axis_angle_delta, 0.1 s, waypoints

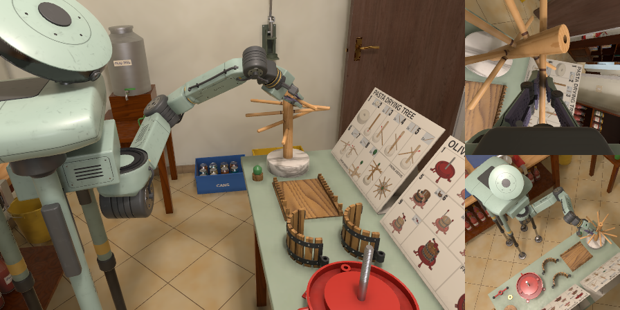R 794 222 288, 70 33 -63, 64 9 77, 11. Base. Camera 302 -783 648, 22 86 -45, 96 -28 -5

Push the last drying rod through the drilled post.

position: -0.1 0.8 0.1; rotation: -0.07 -0.77 -0.63 0.4; gripper: 0.0
base: 0.0 0.0 0.0
